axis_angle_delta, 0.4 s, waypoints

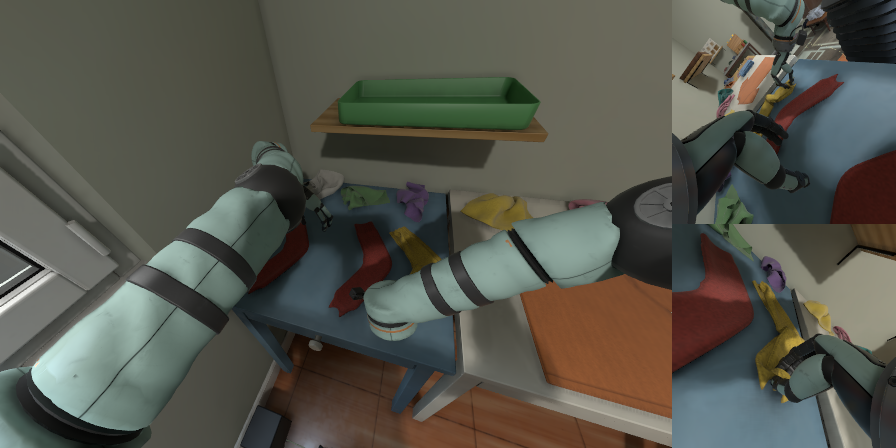R 509 -23 752, 13 -6 -99, 89 -44 14, 2, tips 14 34 102, 18 49 104, 3 49 103. L 622 246 842, 0 -1 -100, 13 99 -1, 53, tips 13 -7 105, 18 -72 105, 3 -72 105. Base. Head 17 29. Camera 218 28 1258, 68 26 -68, 29 -96 -8

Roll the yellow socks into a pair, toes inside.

right position: 0.4 -0.2 -0.1; rotation: -0.77 -0.62 -0.14 0.2; gripper: 0.0; thumb: 0.2 2.0 -0.9; index: -0.1 -1.5 -0.7; middle: 0.1 -0.8 -0.3
left position: 0.1 0.0 -0.1; rotation: 0.01 0.09 1.00 0.9; gripper: 5.2; thumb: 0.0 0.0 0.0; index: 0.0 0.0 0.0; middle: 0.0 0.1 0.0
base: 0.0 0.0 0.0
